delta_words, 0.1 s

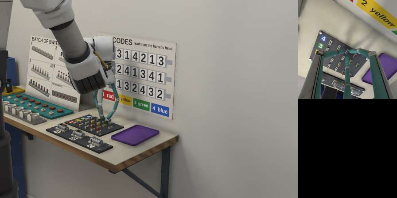R -168 496 1393, 0 100 0, 77 0 -64, 16, tips 0 -15 199, 12 7 199, -12 7 199. Camera 524, 1 28 96, 100 -3 0

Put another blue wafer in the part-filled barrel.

R right 0 tipaway 0 close 5t500504500i496497500m503498500
